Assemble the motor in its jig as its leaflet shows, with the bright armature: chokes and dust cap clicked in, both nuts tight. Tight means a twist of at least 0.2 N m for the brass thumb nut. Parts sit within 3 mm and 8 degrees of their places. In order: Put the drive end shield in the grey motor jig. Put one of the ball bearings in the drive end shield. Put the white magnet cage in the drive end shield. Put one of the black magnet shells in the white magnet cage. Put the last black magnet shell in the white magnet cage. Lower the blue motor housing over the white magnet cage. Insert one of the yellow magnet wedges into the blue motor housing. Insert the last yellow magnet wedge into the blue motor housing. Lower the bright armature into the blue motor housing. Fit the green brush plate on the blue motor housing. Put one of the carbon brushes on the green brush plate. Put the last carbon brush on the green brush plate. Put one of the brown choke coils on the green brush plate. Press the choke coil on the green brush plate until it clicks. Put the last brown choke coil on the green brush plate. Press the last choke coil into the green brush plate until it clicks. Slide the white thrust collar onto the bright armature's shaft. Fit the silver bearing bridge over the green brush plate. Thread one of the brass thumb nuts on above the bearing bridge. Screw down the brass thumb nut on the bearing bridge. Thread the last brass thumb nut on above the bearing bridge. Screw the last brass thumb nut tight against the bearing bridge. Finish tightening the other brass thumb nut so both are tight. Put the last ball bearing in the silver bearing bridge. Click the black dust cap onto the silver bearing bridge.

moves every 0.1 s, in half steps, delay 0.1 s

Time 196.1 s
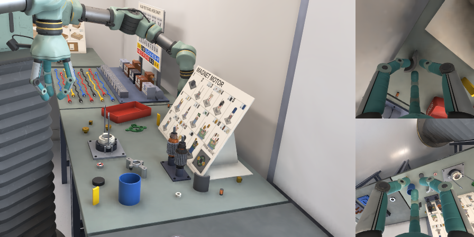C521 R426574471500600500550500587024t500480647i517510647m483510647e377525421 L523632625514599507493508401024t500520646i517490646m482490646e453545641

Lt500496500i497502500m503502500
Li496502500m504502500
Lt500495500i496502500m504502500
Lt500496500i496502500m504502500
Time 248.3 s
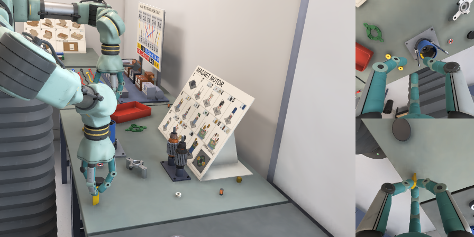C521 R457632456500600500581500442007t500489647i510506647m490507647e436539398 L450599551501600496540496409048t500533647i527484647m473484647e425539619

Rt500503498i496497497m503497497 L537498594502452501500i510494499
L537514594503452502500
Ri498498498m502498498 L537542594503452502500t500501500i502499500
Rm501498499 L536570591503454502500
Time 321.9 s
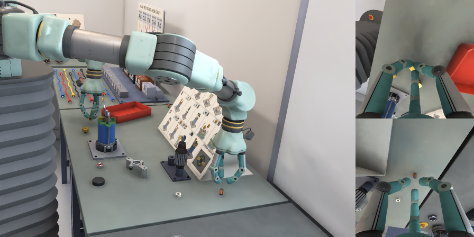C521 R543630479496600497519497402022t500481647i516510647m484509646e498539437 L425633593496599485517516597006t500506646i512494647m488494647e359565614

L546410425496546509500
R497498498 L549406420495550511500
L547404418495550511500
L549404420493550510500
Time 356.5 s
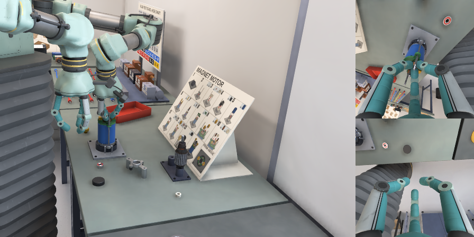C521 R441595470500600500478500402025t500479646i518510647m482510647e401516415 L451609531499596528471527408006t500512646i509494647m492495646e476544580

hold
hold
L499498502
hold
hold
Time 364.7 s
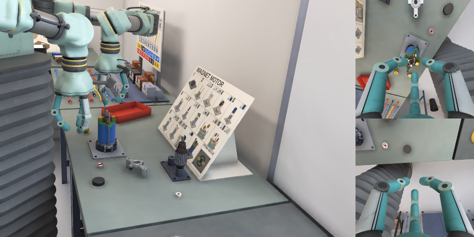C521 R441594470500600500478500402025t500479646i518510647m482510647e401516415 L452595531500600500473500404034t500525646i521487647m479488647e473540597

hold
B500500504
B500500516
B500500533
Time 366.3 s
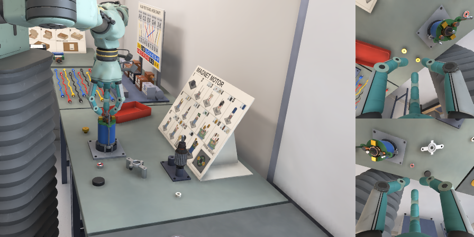C521 R454595506499600500515500401025t500479646i518510647m482510647e437516441 L443595567500600500510500400034t500525646i521487647m478488647e438540637

B499501562
B499501567
B500501566
B500501558
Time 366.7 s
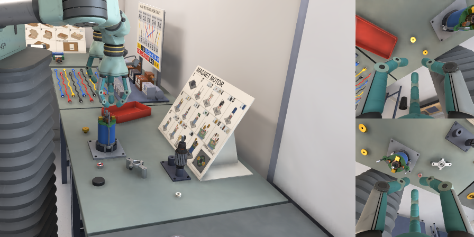C521 R456595526499600500532500405025t500479646i518510647m482510647e451516458 L434595584500600500527500404034t500525646i521487647m478488647e417540651

B500501547
B500500531
B500500514
hold
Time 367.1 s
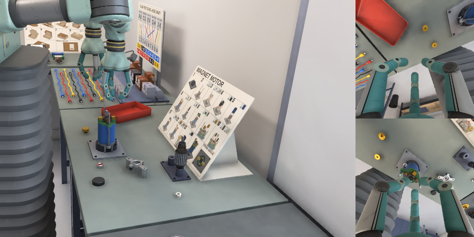C521 R455594541499600500545500411025t500479646i518510647m482510647e459516473 L425595596500600500540500408034t500525646i521487647m478488647e399540660

L498496496
hold
hold
R506498487
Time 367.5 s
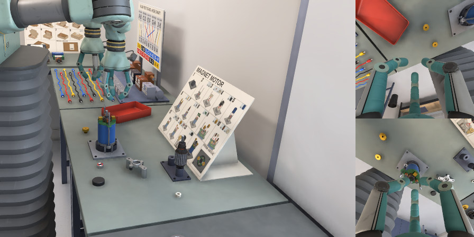C521 R455595541499600500545500411025t500479646i518510647m482510647e460516474 L425595596500600500540500409034t500525646i521487647m478488647e398540660

R518498474500498500500
R540498447500494500500
R557498425500492500500
R576496406501490498500
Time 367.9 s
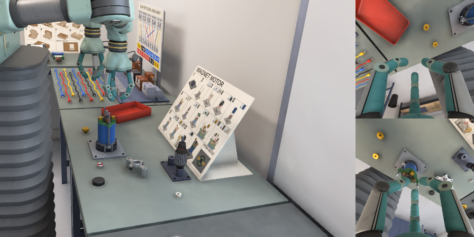C521 R459595537499600500547500412025t500479646i518510647m482510647e459516467 L425595596500600500540500409034t500525646i521487647m478488647e398540660

R582496397501490498500
R586496392500490500500
R586498392500490500500
R586498392500488500500
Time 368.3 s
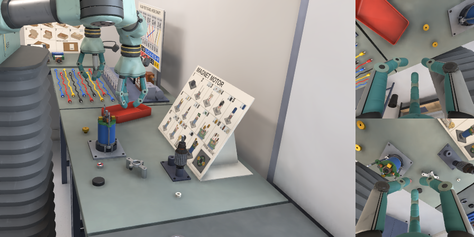C521 R470594523500600500551500414025t500479646i518510647m482510647e457515456 L425594596500600500540500409034t500525646i521487647m478488647e398540660

R589500391498488499500
R588506393498488499500
R585516393498490499500
R580536400501490498500
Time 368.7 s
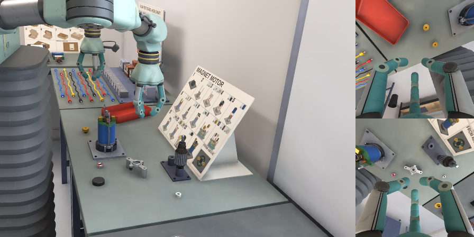C521 R485595505499600500556500417025t500479646i518510647m482510647e454516445 L425594596500600500540500409034t500525646i521487647m478488647e398540660

R574558405501490498500
R569578412498490499500
R565588418498492499500 L498498499
R562594422498492499500
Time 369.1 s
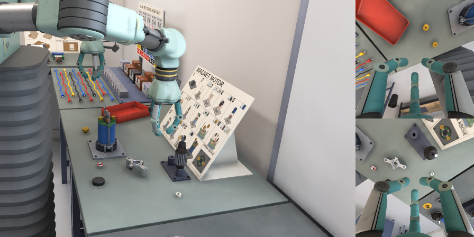C521 R498603490499600501561501421025t500479646i518510647m482510647e453522439 L425594596500600500540500409034t500525646i521487647m478488647e398540660

R559598427500492497500
R550602435
R541604446500494497500
R525588464
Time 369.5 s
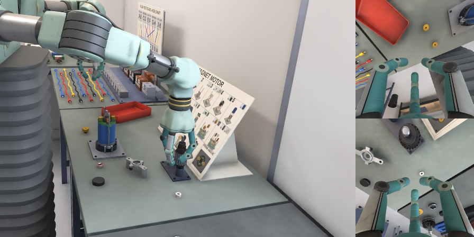C521 R508619477500600500564500423025t500479646i518510647m482510647e454533440 L425594596500600500540500409034t500525646i521487647m478488647e398540660

R514564480
R505536493
hold
hold
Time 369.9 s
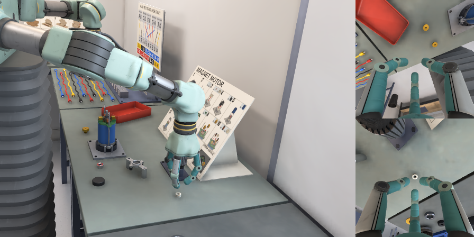C521 R512632473500600500566500425025t500479646i518510647m482510647e455542442 L425595595500600500540500409034t500525646i521487647m478488647e398540660

hold
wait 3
R496496502
hold
hold
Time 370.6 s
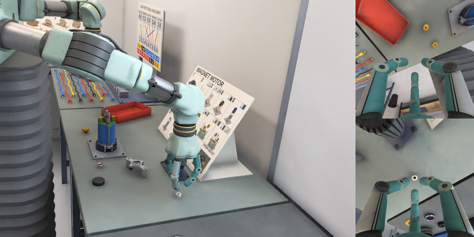C521 R512633473500600500566500425025t500479646i518510647m482510647e455543442 L425594596500600500540500409034t500525646i521487647m478488647e398540660

hold
R497508500
R496518499
R496532499
R498538499
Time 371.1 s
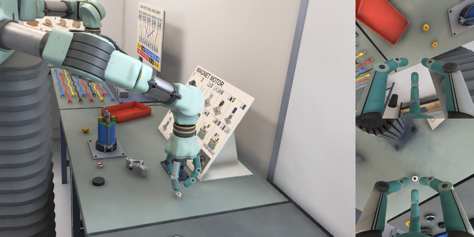C521 R512634473500600500566500425025t500479646i518510647m482510647e455544443 L425594596500600500540500409034t500525646i521487647m478488647e398540660

R497538500
R497530500
R497516500
hold
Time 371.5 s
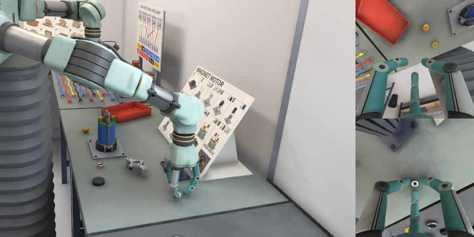C521 R512640473500600500566500425025t500479646i518510647m482510647e455548445 L425595596500600500540500409034t500525646i521487647m478488647e398540660

hold
Rt500504500i496498500m504498500
Ri495498500
Rt500505500i495498500m504497500
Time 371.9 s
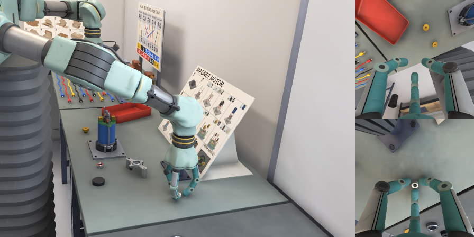C521 R512641473500600500566500425021t500481646i516509647m484509647e455549445 L425594596500600500540500409034t500525646i521487647m478488647e398540660

Rt500505500i495498500m504497500
Rt500504500i496497500m504497500
Rt500505500i496497500m504498500
Rt500502499i497498498m504498498
Rt500503498i496498497m505498497
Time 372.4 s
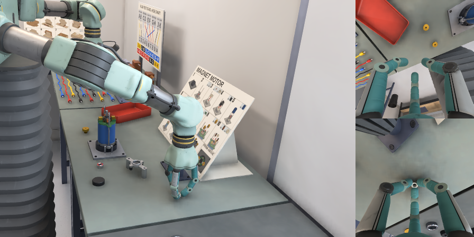C521 R512641473501600500566500425012t500486647i512507648m487507647e455548445 L425594596500600500540500409034t500525646i521487647m478488647e398540660

hold
R496496499m504498498
R496490499
R497484500
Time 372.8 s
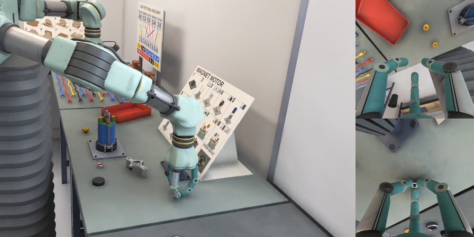C521 R512641473500600500566500425012t500486646i512507646m488507646e455549445 L425595596500600500540500409034t500525646i521487647m478488647e398540660

R498476499
R498476499
R496478499
hold
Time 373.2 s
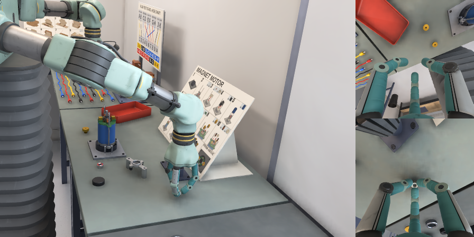C521 R512638473500600500566500425012t500486646i512507646m488507647e455546444 L425594596500600500540500409034t500525646i521487647m478488647e398540660

R497490500
hold
R498496499502500501500
hold
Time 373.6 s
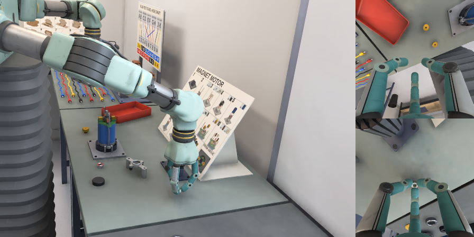C521 R512637473500600500566500425012t500486646i512507646m488507647e455546444 L425594596500600500540500409034t500525646i521487647m478488647e398540660

hold
Rm503497498
hold
R497490500
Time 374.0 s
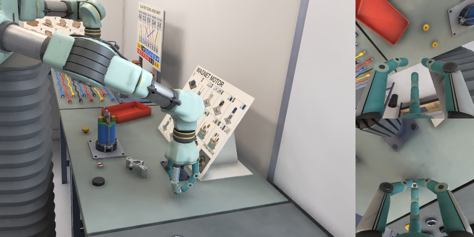C521 R512637473500600501566501425012t500486646i512507646m488507647e455546444 L425594596500600500540500409034t500525646i521487647m478488647e398540660

R497476500
R497450500
R496420499
R488394506
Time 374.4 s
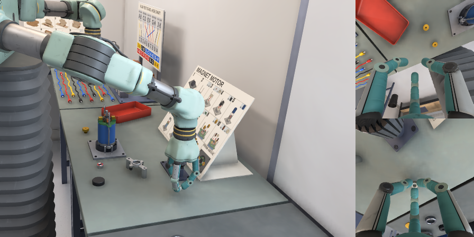C521 R512633473500600501566501425012t500486646i511507646m487507646e455542442 L425595596500600500540500409034t500525646i521487647m478488647e398540660

R476378520500498500500
R462378537
R447384551499496502500
R434398563499494502500
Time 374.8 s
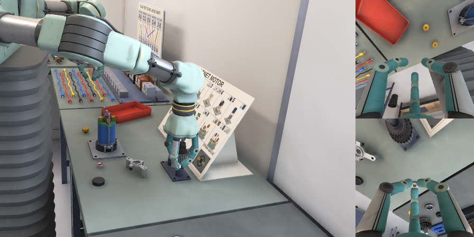C521 R509616476500600501566500425012t500486646i511507646m487507646e454532438 L425594595500600500540500409034t500525646i521487647m478488647e398540660

R423412575499494502500
R414434584500494500500
R408456592500494500500
R403476596500492500500
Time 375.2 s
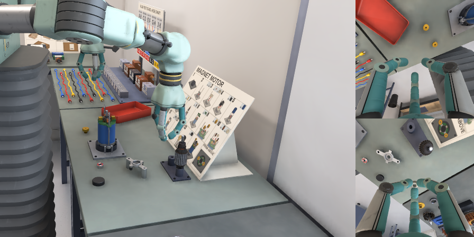C521 R496601489500600500569500427012t500486646i511507646m487507646e452520438 L425594596500600500540500409034t500525646i521487647m478488647e398540660

R402490597500492500500
R401494599500492500500
R401498599502492501500
R399498598500492503500
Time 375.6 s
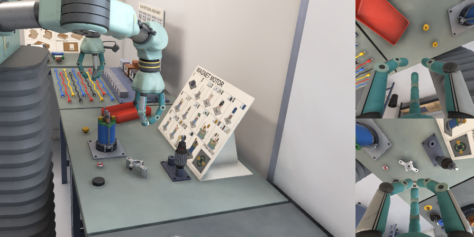C521 R481599505501600500572499430012t500486646i511507646m487507646e455518445 L425595596500600500540500409034t500525646i521487647m478488647e398540660

R399498598502492501500e521494578
R399498598500492500500e521494585
R401498599500492500500
R403498596
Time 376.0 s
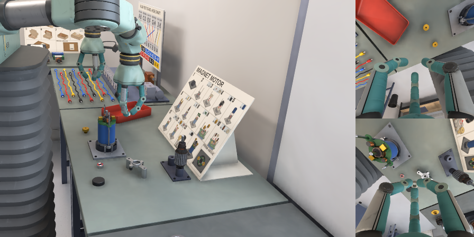C521 R467599520500600500575500433012t500486646i511507646m487507646e457517454 L425595596500600500540500409034t500525646i521487647m478488647e398540660

R411502589502494501500
R426510570502494501500
R447520548
R469522527
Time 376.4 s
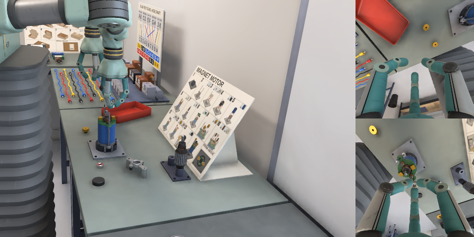C521 R453600535500600500577500436012t500486646i511507646m487507646e460518469 L425595596500600500540500409034t500525646i521487647m478488647e398540660

R485514511i497499499m505498498
hold
hold
hold
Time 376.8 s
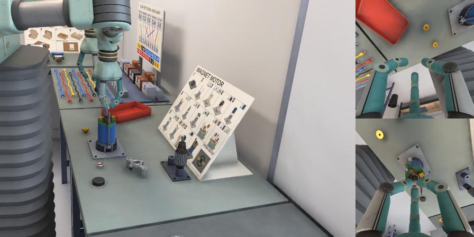C521 R449603539500600500578500437012t500486646i512507646m488507646e460520473 L425595596500600500540500409034t500525646i521487647m478488647e398540660

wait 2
R498498496
hold
R499498494
hold
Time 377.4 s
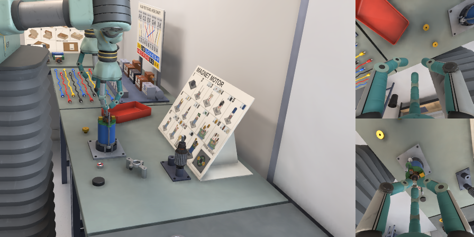C521 R449603539500600500578500437012t500486646i512507647m488507646e460520473 L425595596500600500540500409034t500525646i521487647m478488647e398540660

hold
hold
R500500497
R498502496
R498504496
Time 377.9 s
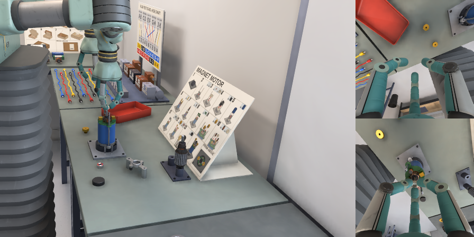C521 R449603538500600500578500437012t500486646i512507647m488507646e460520473 L425595596500600500540500409034t500525646i521487647m478488647e398540660

R498508496
R497508498
R498510499
R498506499
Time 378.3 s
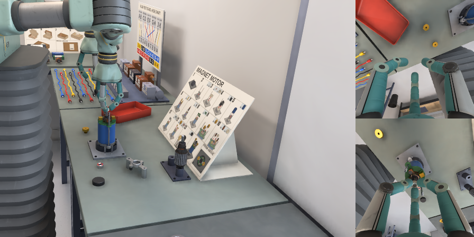C521 R449604538500600500578500437012t500486646i512507647m488507646e460521473 L425595596500600500540500409034t500525646i521487647m478488647e398540660

hold
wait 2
R498500496
hold
R498504496
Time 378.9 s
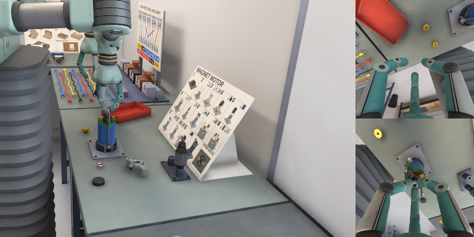C521 R449605538500600500578500437012t500486646i512507647m488507646e461522473 L425595596500600500540500409034t500525646i521487647m478488647e398540660

R497506498
R498512499
R498514499
R498514499
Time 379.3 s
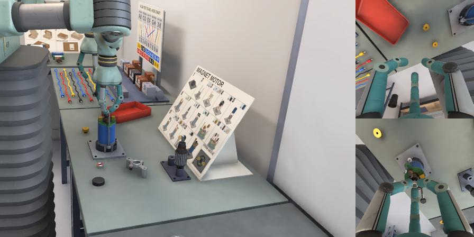C521 R449607538500600500578500437012t500486646i512507647m488507646e461523473 L425595596500600500540500409034t500525646i521487647m478488647e398540660

R498510499
R500506497
hold
hold
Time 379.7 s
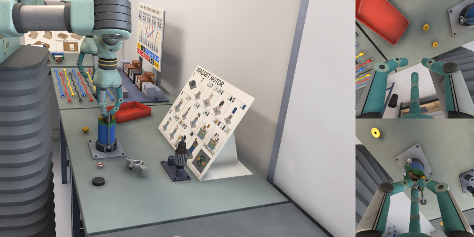C521 R449609538500600500578500437012t500486646i512507647m488507646e461525474 L425595596500600500540500409034t500525646i521487647m478488647e398540660

R497498498
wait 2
Rt500501499i498499499m502498499
Rt500499500i499500500m501500500
Rt500498500i501501500m499501500
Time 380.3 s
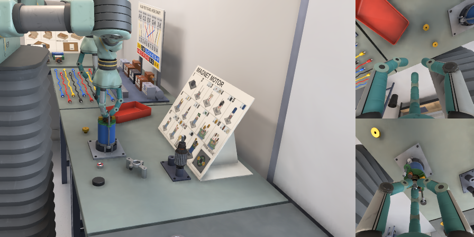C521 R449609538500600500578500437012t500486646i512507647m488507647e461525474 L425595596500600500540500409034t500525646i521487647m478488647e398540660

Rt500497500i503502500m498502500
Rt500496500i504502500m496502500
Rt500497500
hold
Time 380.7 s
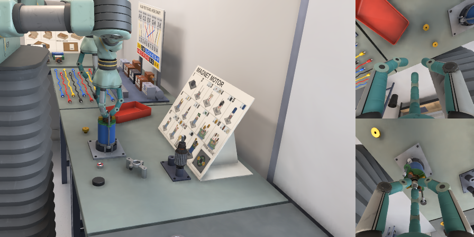C521 R449609538500600500578500437018t500483646i514509647m486509647e461525474 L425595596500600500540500409034t500525646i521487647m478488647e398540660

hold
R500490497
R500474497i501500500
R502454494500506500500
R505434489500516500500
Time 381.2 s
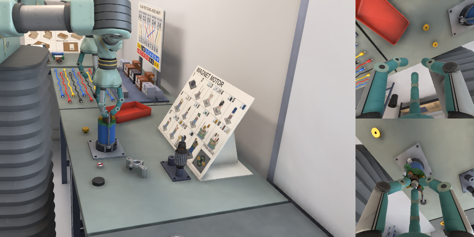C521 R449607538500600500578500437022t500481646i517509647m483509647e461523473 L425595596500600500540500409034t500525646i521487647m478488647e398540660

R512434479500538500500t500492500i507504500m493504500
R524450466500562500500t500483501i514508500m486508500
R533470453500586500500t500477500i520512500m480512500
R541486446500602500500t500482500i516510500m483510500
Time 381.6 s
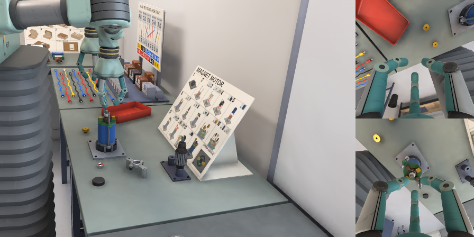C521 R452598535500600500561500421044t500469647i526514647m475515647e460518467 L425595596500600500540500409034t500525646i521487647m478488647e398540660

R544494441500610500500
R545498439500614500500
R545498439500616500500
R545498439498616499500
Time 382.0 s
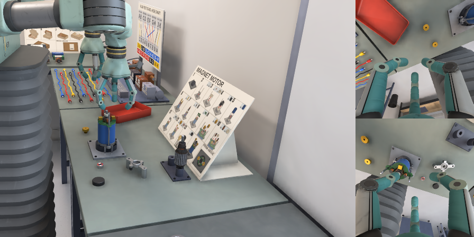C521 R458597527500600500512500401073t500455647i538522647m461522647e459520458 L425595596500600500540500409034t500525646i521487647m478488647e398540660

R547506440498616499500
R547522440500614500500
R547552440500614500500
R544582441500610500500
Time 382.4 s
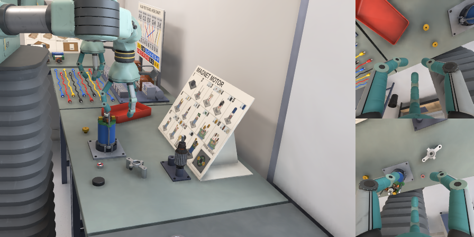C521 R466598517500600500449500414074t500455647i538523647m461523647e457524449 L425594596500600500540500409034t500525646i521487647m478488647e398540660

R541608446500602500500
R533620453500588500500
R525612464498566499500
R514588476498542499500
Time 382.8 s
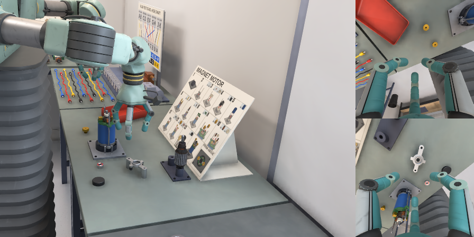C521 R473614509499600500410500456074t500455647i538523647m461523647e455537442 L425595596500600500540500409034t500525646i521487647m478488647e398540660

R505558489
hold
R498510499
hold
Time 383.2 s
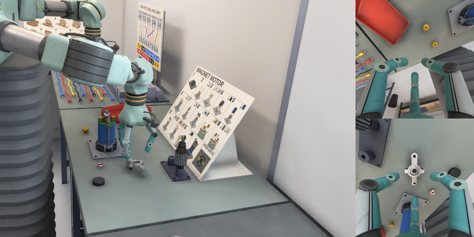C521 R475626506499600500404499473074t500455647i538523647m461523647e454546442 L425595596500600500540500409034t500525646i521487647m478488647e398540660

hold
hold
R498508499
R497520500
R497536500
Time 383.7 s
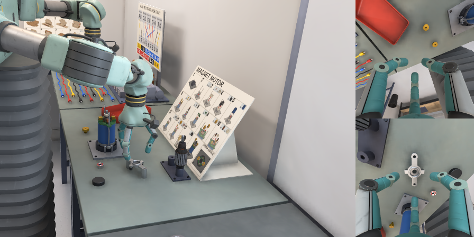C521 R476627506500600500404500473074t500455647i538523647m461523647e454546442 L425594596500600500540500409034t500525646i521487647m478488647e398540660

R497544500
R498540499
R498532499
R498518499501502498500
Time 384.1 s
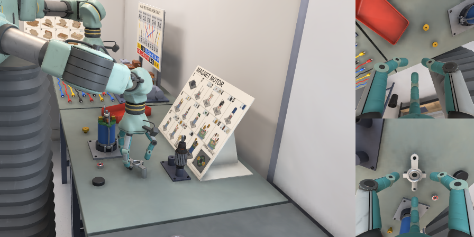C521 R475633506499600500404499473074t500455647i538523647m461523647e454550443 L425595596500600500540500409034t500525646i521487647m478488647e398540660

hold
hold
R498498499t500504500i496497500m504498500
Rt500512500i490494500m511494500
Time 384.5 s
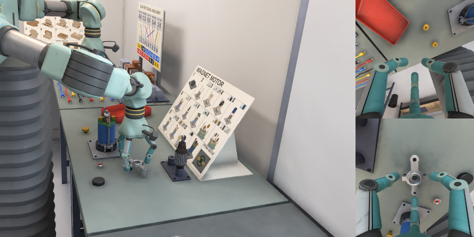C521 R475636506500600500403500474074t500455647i538522647m461523647e454552443 L425594596500600500540500409034t500525646i521487647m478488647e398540660

Rt500512500i489494500
Rt500502499i498499499m502499499
Rt500503498i495496498m503498498
Rt500507497i491493496m507496497
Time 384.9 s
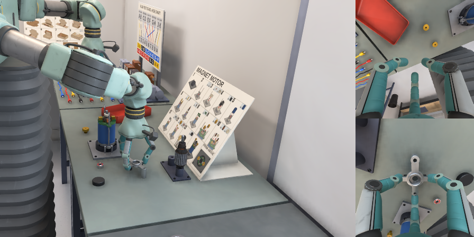C521 R476636506500600500403500474059t500463647i532520647m469518647e454552443 L425595596500600500540500409034t500525646i521487647m478488647e398540660

Rt500508498m508495498
R498492499t500508498i491492497m508495498
R498488499
R498482499m506496499
